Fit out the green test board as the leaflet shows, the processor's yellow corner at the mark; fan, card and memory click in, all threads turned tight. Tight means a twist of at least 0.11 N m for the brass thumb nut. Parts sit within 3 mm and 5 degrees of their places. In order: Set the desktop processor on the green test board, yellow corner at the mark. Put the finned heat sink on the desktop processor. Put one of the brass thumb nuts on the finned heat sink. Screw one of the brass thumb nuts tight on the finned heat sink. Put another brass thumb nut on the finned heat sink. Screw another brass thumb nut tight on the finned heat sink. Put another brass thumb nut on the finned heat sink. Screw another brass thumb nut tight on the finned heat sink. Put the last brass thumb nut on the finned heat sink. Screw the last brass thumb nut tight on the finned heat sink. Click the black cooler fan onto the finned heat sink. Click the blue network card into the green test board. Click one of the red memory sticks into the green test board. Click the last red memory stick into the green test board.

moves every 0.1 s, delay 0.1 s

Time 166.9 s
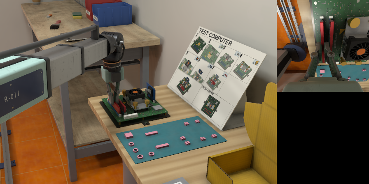C525 R477644546500600500593500538006e469585523

R499501500
hold
R499500499
hold
hold
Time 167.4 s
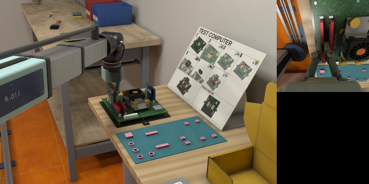C525 R477644546500600500593500538006e469585522

R499500499500500500510
R499500499500500500506
hold
R500500500
hold
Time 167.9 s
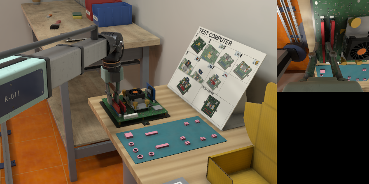C525 R477644546500600500593499538012e469585522

hold
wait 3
R500495500
R500487499
R498474496
